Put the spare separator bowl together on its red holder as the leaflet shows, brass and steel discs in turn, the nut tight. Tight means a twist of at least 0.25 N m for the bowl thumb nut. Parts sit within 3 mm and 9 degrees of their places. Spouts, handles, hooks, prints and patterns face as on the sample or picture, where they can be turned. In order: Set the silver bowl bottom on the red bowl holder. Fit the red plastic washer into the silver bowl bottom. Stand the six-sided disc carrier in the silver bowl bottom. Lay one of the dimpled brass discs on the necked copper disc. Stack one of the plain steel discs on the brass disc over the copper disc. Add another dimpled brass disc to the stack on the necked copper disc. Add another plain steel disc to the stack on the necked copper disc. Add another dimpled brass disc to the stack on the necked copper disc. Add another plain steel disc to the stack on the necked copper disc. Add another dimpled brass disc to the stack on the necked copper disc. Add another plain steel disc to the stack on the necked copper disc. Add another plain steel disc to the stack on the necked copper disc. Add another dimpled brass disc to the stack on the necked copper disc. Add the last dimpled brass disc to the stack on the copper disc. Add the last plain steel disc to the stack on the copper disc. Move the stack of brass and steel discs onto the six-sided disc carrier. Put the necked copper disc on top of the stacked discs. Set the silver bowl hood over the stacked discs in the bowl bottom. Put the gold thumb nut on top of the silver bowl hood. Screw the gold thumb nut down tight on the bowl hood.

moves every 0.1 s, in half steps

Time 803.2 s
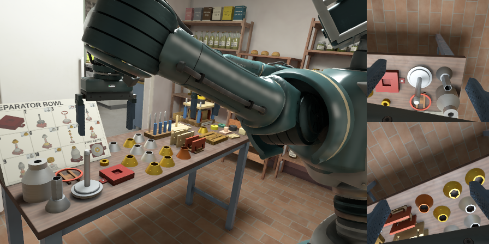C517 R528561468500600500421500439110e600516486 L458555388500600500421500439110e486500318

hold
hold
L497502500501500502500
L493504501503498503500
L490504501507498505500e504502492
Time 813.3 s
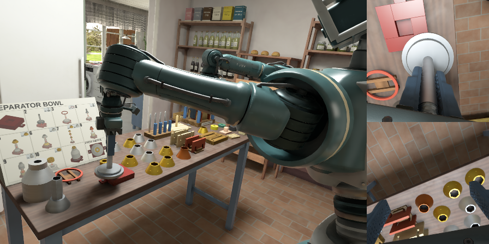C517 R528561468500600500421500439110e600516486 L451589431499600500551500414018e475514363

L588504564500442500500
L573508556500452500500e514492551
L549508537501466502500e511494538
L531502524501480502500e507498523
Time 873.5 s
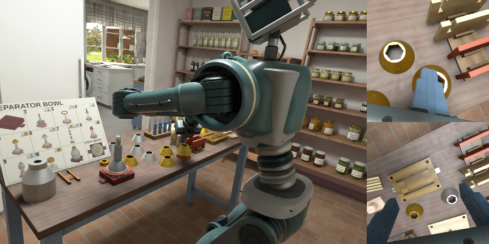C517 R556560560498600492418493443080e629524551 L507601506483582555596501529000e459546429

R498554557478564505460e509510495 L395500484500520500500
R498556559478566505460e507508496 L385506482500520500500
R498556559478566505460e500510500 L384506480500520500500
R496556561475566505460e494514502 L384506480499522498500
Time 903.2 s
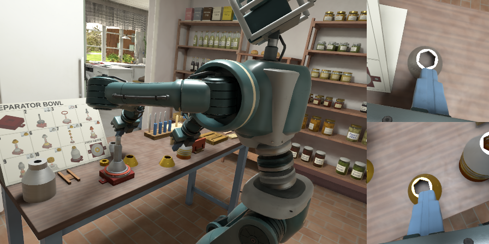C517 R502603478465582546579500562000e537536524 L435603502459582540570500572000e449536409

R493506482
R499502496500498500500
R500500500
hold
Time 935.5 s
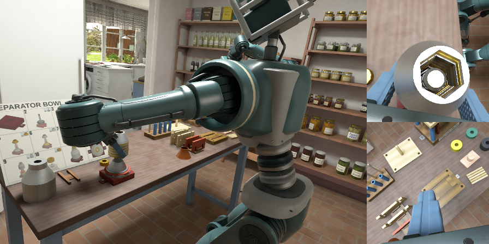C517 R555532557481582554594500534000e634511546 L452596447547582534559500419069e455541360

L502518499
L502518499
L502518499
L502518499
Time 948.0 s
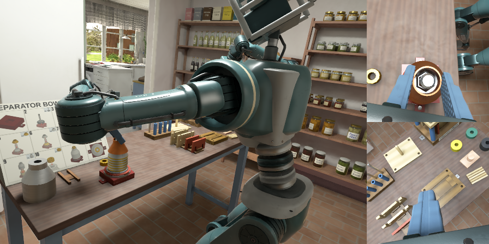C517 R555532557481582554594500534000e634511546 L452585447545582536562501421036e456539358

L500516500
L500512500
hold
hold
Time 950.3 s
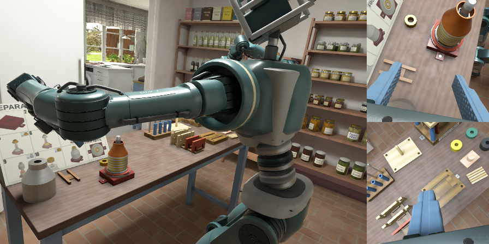C517 R555532557481582554594500534000e634511546 L418580423532581549584500445071e459534351

L414530441498472501500
L429524453498476501500
L449518467498482501500
L468512480498488501500
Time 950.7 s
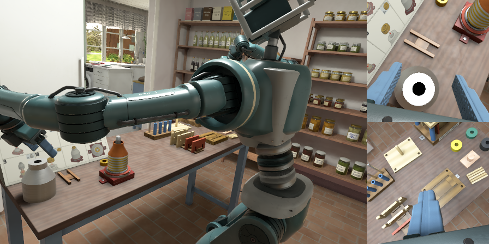C517 R555532557481582554594500534000e634511546 L403586413523582553592500461071e458536353

L485506492
hold
hold
hold
hold
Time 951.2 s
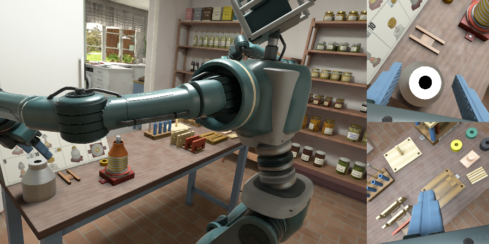C517 R555532557481582554594500534000e634511546 L401586412521582553593500463071e458536353

L500508500500500500490
L500518497
L500528497
L500532500
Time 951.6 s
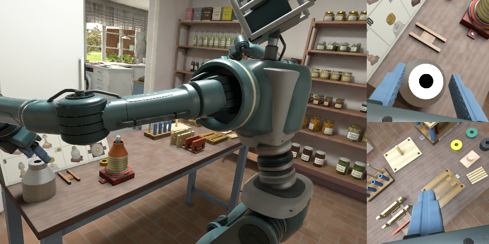C517 R555532557481582554594500534000e634511546 L401591411521582553593500463061e458537353

L501530502
L500520500
L499510498
hold
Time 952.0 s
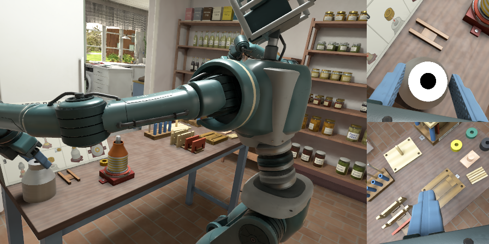C517 R555532557481582554594500534000e634511546 L401594411521582553593500463061e458539354

hold
L500500500500500500482
hold
hold
hold
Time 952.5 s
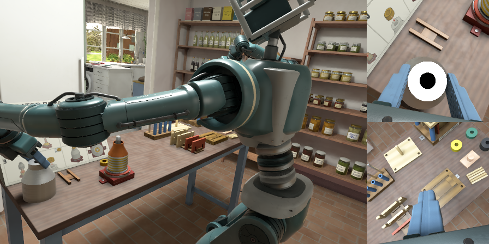C517 R555532557481582554594500534000e634511546 L401594411521582553593500463049e458539354

hold
hold
L500486500500500500494
L503470503
L510442518502504499500
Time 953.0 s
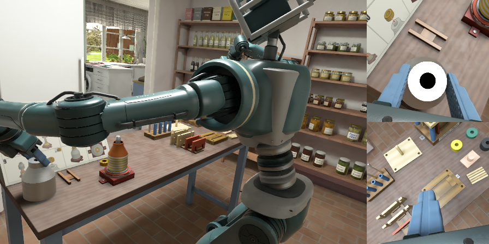C517 R554532557481582554594500534000e634511546 L401592412522582553593499463049e458538354

L522422536503508500500
L538408557501510502500
L549408571500514500500e494474505
L555410581503516500500
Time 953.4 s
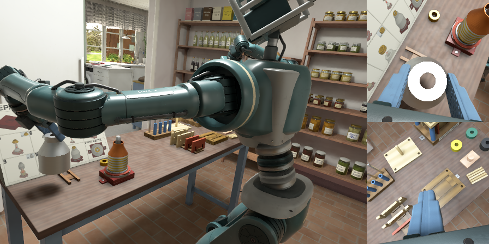C517 R555532557481582554594500534000e634511546 L409574424526582550589499455049e457534354

L555414584503516500500
L555412584503516500500
L555414581502516499500
L550424573500514500500
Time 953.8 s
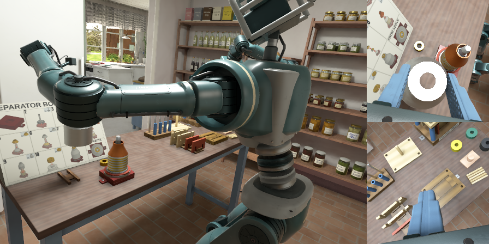C517 R555532557481582554594500534000e634511546 L421557442532582547583499444049e453531361

L541434562501512502500
L529450544503508500500
L518468527502506499500
L509484511
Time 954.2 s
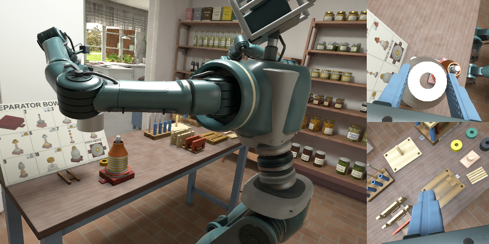C517 R555532557481582554594500534000e634511546 L427549450535582545580499440049e451529369

hold
hold
L499494498
L502494499
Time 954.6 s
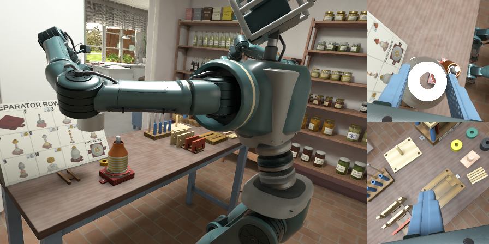C517 R555532557481582554594500534000e634511546 L427549450535582545580499440049e450529369

L514496498
L529496497
L546498493503500500500
L558498491
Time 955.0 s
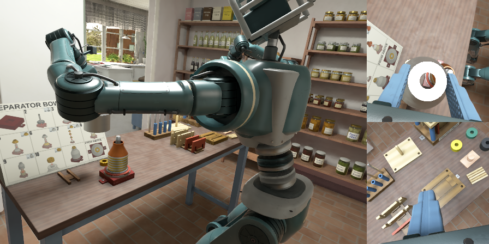C517 R555532557481582554594500534000e634511546 L434550450534582546580500440049e452530365

L565500490
L566498492
L559500492
L549498493
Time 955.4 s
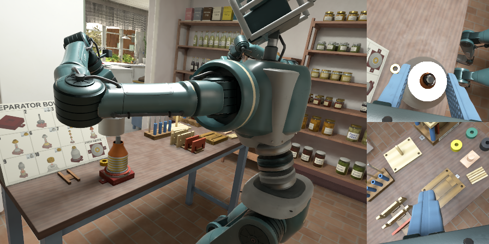C517 R555532557481582554594500534000e634511546 L447551448535582546580500440049e455530358

L536498493
L527500495
L516508497
L506518498
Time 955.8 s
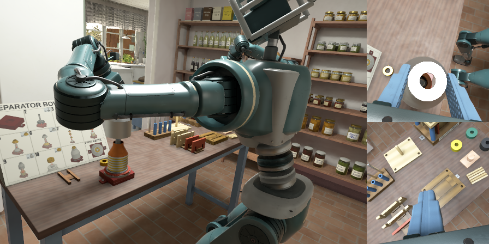C517 R555532557481582554594500534000e634511546 L452553448535582546580500440049e456530355

L500522497
L502524499
L500528500
L500534500
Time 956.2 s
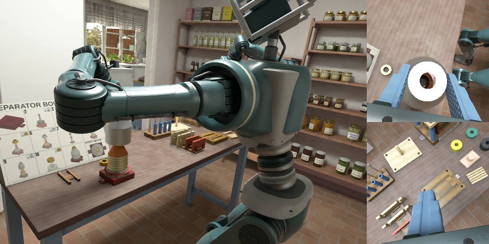C517 R555532557481582554594500534000e634511546 L452559448535582546580500440049e457531354

L499542498
L502548499
L502552499
L502552499
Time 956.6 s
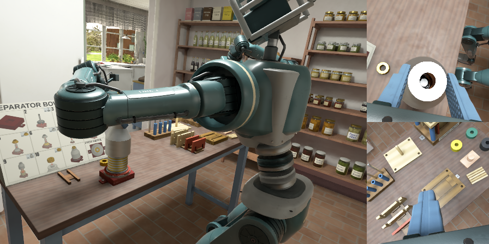C517 R555532557481582554594500534000e634511546 L452571448535582546580500440049e458533352

L500548497e503502495
L499544498
L499534498
L502524499
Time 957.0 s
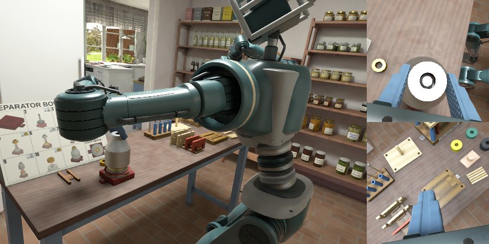C517 R555532557481582554594500534000e634511546 L452580448535582546580500440049e459534352

L502516499
L500512500
L500512500
L500510500
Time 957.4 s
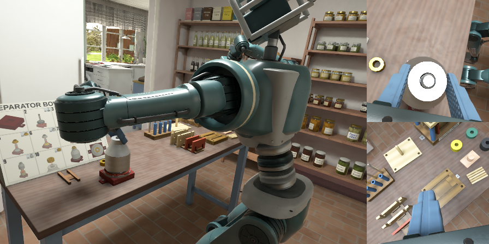C517 R555532557481582554594500534000e634511546 L452584448535582546580500440049e459536352

L500508500
L500504500502500499500
L502502499
hold
hold
L500496500
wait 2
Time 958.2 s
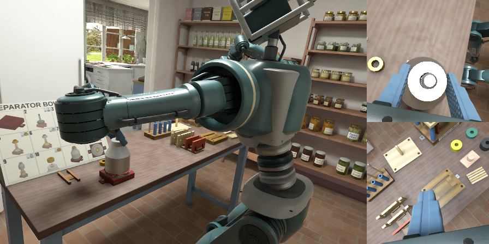C517 R555532557481582554594500534000e634511546 L452586448535581546580500440049e459536352

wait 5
L500500500500500500511
hold
hold
hold
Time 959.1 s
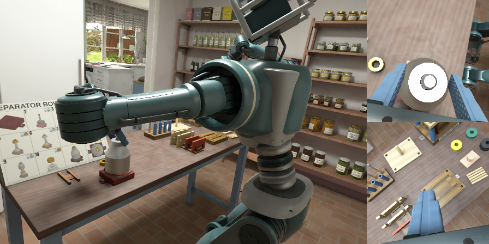C517 R555532557481582554594500534000e634511546 L451585448535581547580500440060e459536352

hold
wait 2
L499498498
L498490494
L493478488
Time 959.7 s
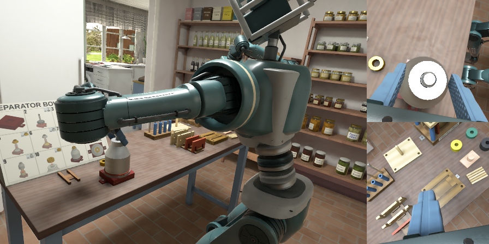C517 R555532557481582554594500534000e634511546 L451584447535581546580500440060e459536352

L485456479
L477438475500496500500
L467440491494480502500
L460454515488462505500
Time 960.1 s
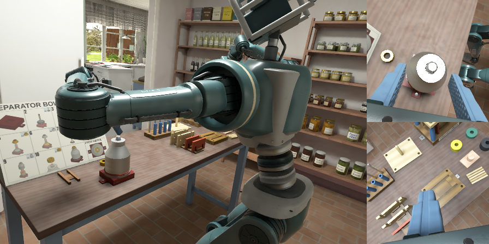C517 R555532557481582554594500534000e634511546 L446573444529583547585500448060e460533349

L461480538484446506500
L463500549481436505500
L466516550478432502500
L469524547479432500500
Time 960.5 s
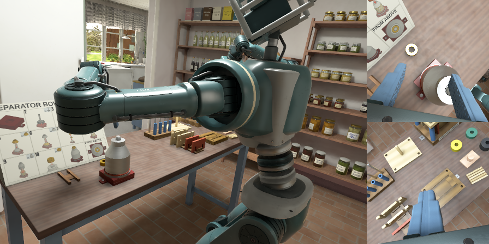C517 R555532557481582554594500534000e634511546 L438573454507590543600497491060e455533357

L473536539481432495500
L477544532481432493500
L481552527481432490500e481508558
L484556524481434490500
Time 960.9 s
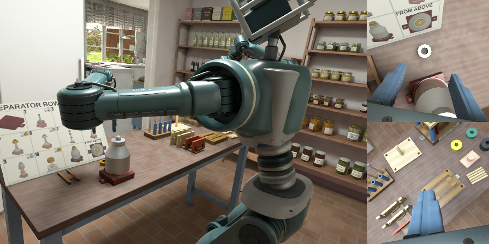C517 R555532557481582554594500534000e634511546 L433583460495595529592493539060e451536369

L485560523481432487500
L487564522481432487500
L487562522481432487500
L488560520481434487500
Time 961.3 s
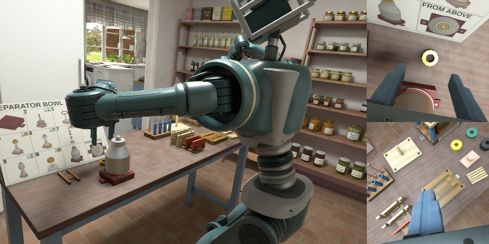C517 R555532557481582554594500534000e634511546 L430596465494599513562494579060e448540383

L490556519484436487500
L491552518485442489500
L494538515488456492500
L496524511492472496500
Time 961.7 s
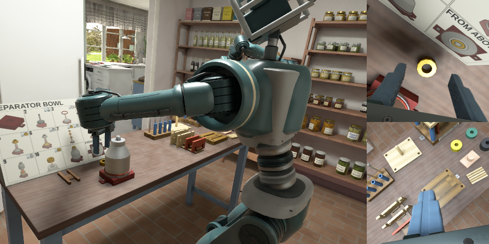C517 R555532557481582554594500534000e634511546 L429606469499600501528499596060e449545395

L498512504
L498504501500496500500
hold
L500498500
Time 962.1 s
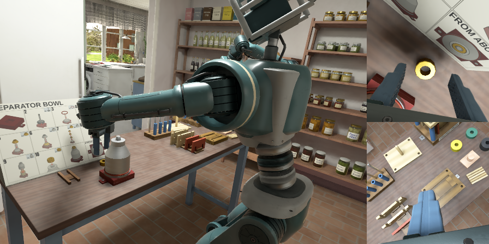C517 R555532557481582554594500534000e634511546 L429607469500600500525500597060e449545397

L500500500500502500488
L502506499
L506516498
L513532497500502500500
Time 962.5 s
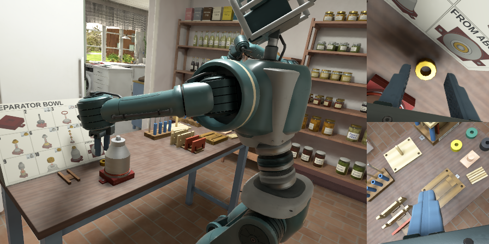C517 R555532557481582554594500534000e634511546 L429609469500600500526500597048e449546397

L516542494499504498500
L512544495
L506538498500502500500
L504528499
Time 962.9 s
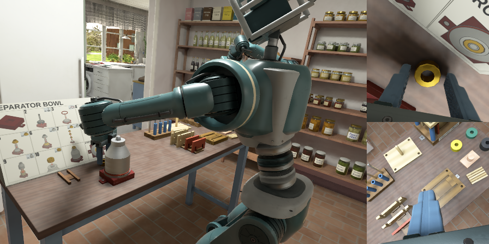C517 R555532557481582554594500534000e634511546 L432618468500600500528500596048e450550397

L503518500
L500508500
L500504500
hold
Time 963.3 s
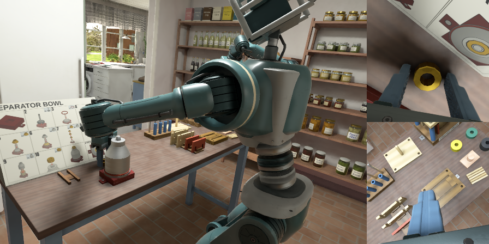C517 R555532557481582554594500534000e634511546 L432619468500600500528500596048e451551397

L500500500500500500482
hold
hold
hold
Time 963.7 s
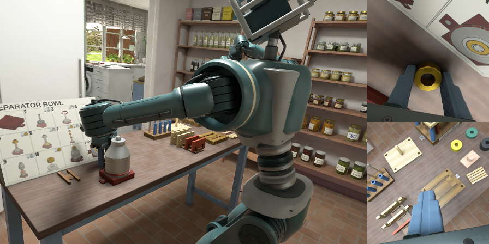C517 R555532557481582554594500534000e634511546 L432619468500600500528500596035e451551397

hold
hold
L500500500500500500494
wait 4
L500488500
L500474500500498500500
L502452499500492500500
L506430495500484500500
